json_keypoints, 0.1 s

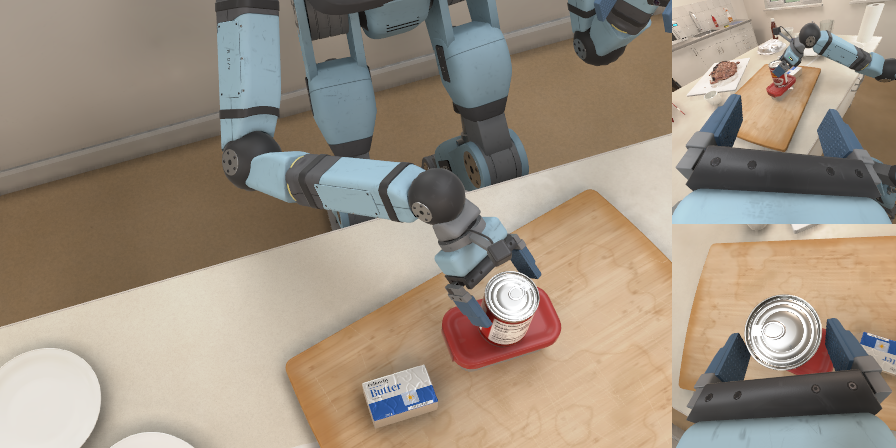R 758 -108 1093, 68 35 -64, 46 -89 0, 94. L 458 200 1244, 63 -76 -14, -75 -57 -33, 94. Camera 1204 -408 2192, -50 9 -86, 28 96 -7
{"right": {"points": [676.0, -150.4, 1169.9, 731.4, -57.5, 1092.9, 783.8, -158.6, 1092.8]}, "left": {"points": [381.8, 291.3, 1261.0, 414.8, 167.7, 1225.2, 500.8, 232.5, 1262.6]}}

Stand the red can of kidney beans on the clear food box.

{"right": {"points": [650.6, -163.6, 1196.8, 705.9, -70.6, 1119.8, 758.5, -171.7, 1119.9]}, "left": {"points": [381.2, 291.1, 1261.4, 414.3, 167.5, 1225.6, 500.3, 232.2, 1263.1]}}
